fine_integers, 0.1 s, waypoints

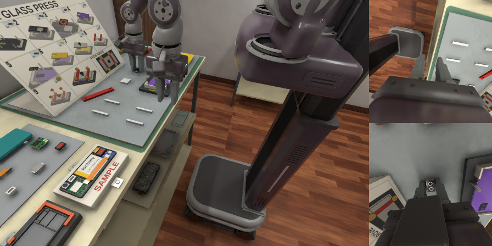R 549 -40 863, 1 0 -100, -100 0 -1, 28. L 299 234 949, -1 0 -100, 100 0 -1, 30. Base. Camera 141 636 1253, 18 -71 -68, -95 -30 6
54923,-3952,86345,-22192,22147,-111,2774,29923,23354,94908,-22192,-22204,132,3029,0,0,0

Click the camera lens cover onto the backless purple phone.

54908,-3668,86824,-22125,22240,-76,2774,29926,23386,94897,-22196,-22190,124,2977,68,45,-3
